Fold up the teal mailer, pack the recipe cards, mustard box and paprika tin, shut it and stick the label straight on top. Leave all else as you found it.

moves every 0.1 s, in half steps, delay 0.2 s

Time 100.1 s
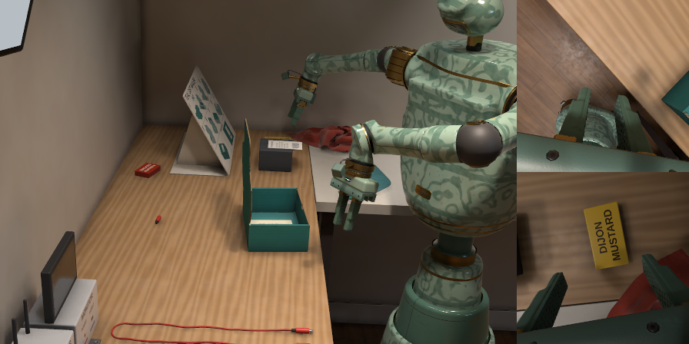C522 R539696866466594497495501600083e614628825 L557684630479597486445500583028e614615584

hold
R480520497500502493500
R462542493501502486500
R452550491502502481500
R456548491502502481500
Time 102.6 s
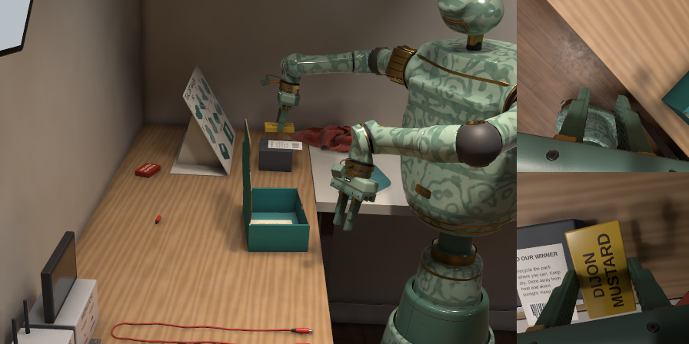C522 R525689825482598500496499600054e607627825 L557684630479597486445500583028e614614584

R497476364e467478500
R496486361e450480497
R497494359498498499500e435480493
R499498358e424484487
R499500358
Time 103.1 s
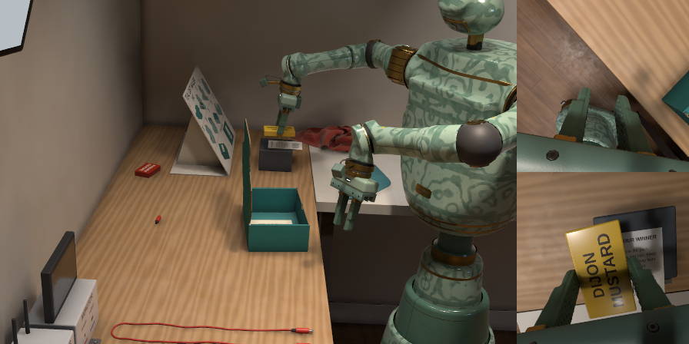C522 R524683790482598500495499600054e597622825 L557684630479597486445500583028e614614585

R499500358497498500500
R500500359
R499500358
R500502359
R500508359
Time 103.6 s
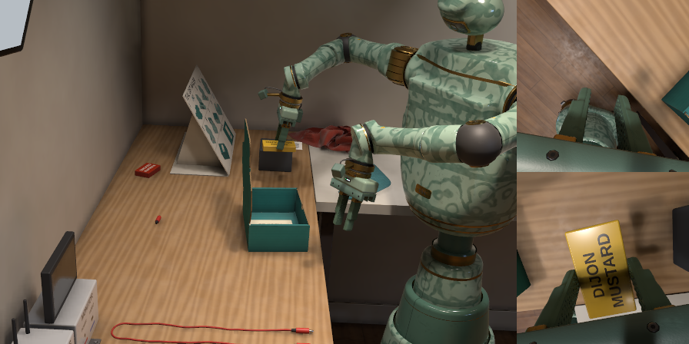C522 R523683754482598500495499600054e570616815 L557684630479597486445500583028e614614584

R501510362498498499500e393480400
R501514362e401480386
R499514363497498500500e416488377
R501518362e429498372
R501518362e443502368
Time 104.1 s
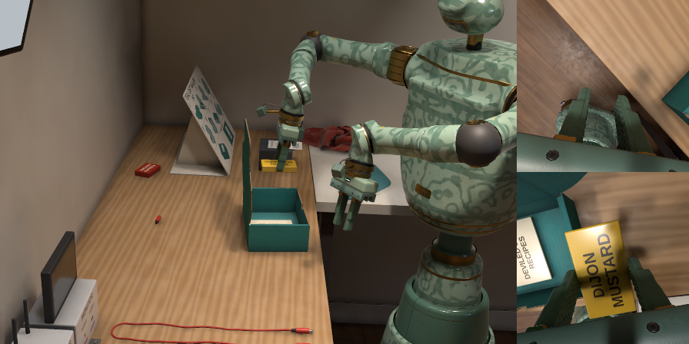C522 R522686719482598500494499600054e543612787 L557684630479597486445500583028e614614585

R501518362e455504365
R502518373498498499500
R501510420
R502502468
hold
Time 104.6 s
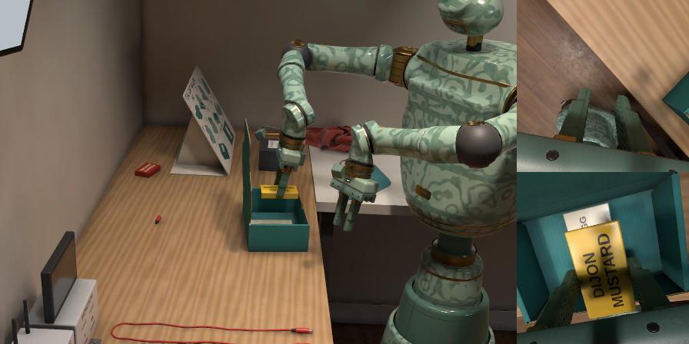C522 R522691687483599500493499600054e532613756 L556684630479597487445500583028e614614584

hold
hold
hold
hold
hold
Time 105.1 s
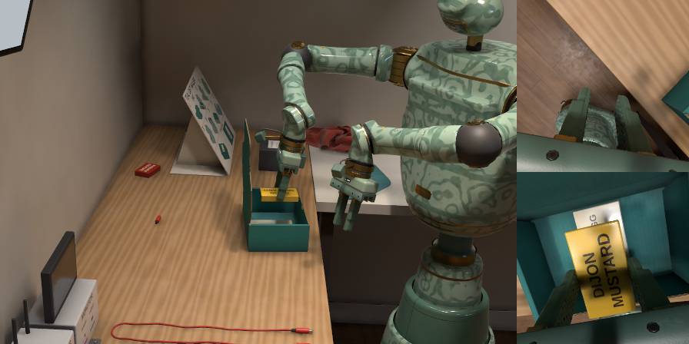C522 R522691687483599499493500600054e532613756 L556684630479597486445500583028e614614584

R502500501
hold
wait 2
R486520502
R474544500
R479562501
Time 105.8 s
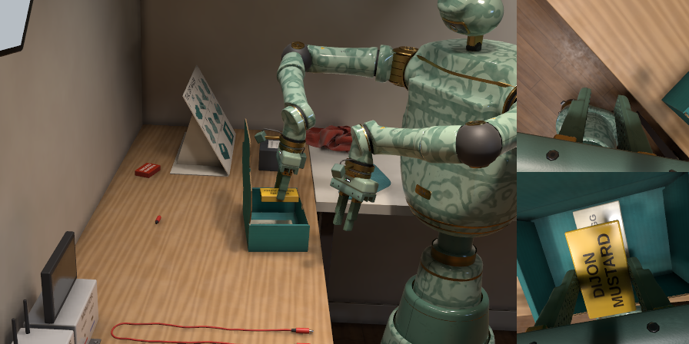C522 R522691687483599499493500600054e532614756 L557684630479597486445500583028e614614584

R492566501
R500562500
R503554500
R502542501
R502532501499500502519
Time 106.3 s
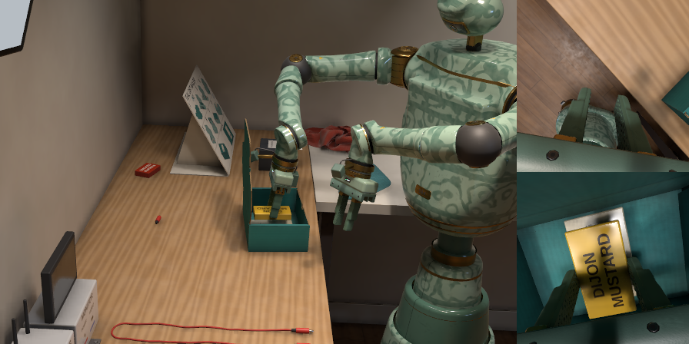C522 R518707687483599499493500600054e533624753 L557684630479597486445500583028e614614584

R500514500
hold
hold
hold
hold
R507456500
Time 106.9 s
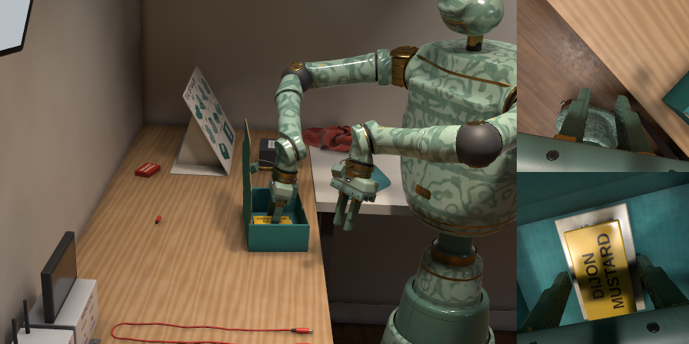C522 R518713687483598498493500600073e533627752 L557684630479597486445500583028e614614584

R515418504500498500500
R515408519501490498500
R514420541504476498500
R510442569506456495500
R506462590509438492500
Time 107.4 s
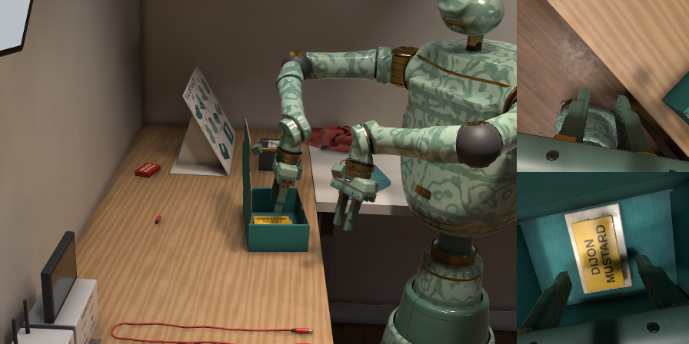C522 R521696691483599498485500599073e533617760 L557684630479597487445500583028e614615584

R503472604509430489500
R505476608509428489500
R505478608509426492500
R504476609509426492500
R506476610509426492500
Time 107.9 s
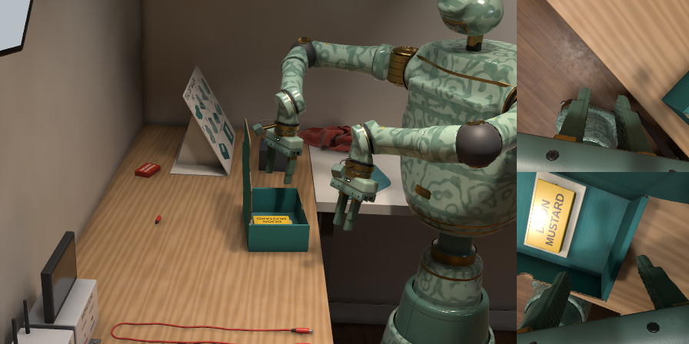C522 R522688716492600496430497572073e542615786 L557684630479597487445500583028e614615584

R510478609509428492500
R514478609508428493500
R520476611506426495500
R529476613505426496500
R535476615504426498503
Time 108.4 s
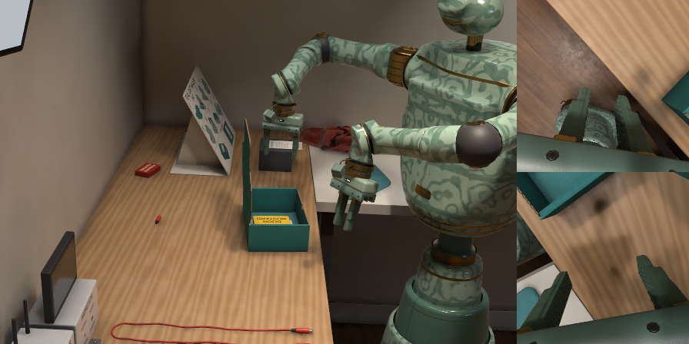C522 R525682744499600499401499514073e560615807 L556684630479597487445500583028e614615584

R536478616501426498500
R538478615501426498500e611514553 Le499500502
R538476615503426500500e611520540
R539476613501426498500e608526530
R540478615502426497500e603528521
